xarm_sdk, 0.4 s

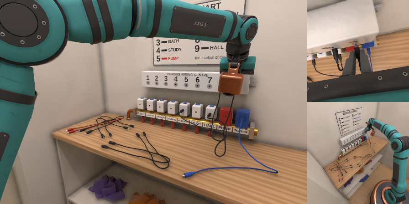R 811 -477 255, 47 -5 -88, -11 -99 0, 12. Camera 80 -456 366, 88 41 -25, 42 -91 -2
arm.set_servo_cartesian([810.5, -477.0, 254.5, -179.9, -28.4, -6.1])
arm.set_gripper_position(90)

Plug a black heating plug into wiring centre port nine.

arm.set_servo_cartesian([822.3, -478.3, 254.8, -179.9, -28.6, -6.1])
arm.set_gripper_position(3)
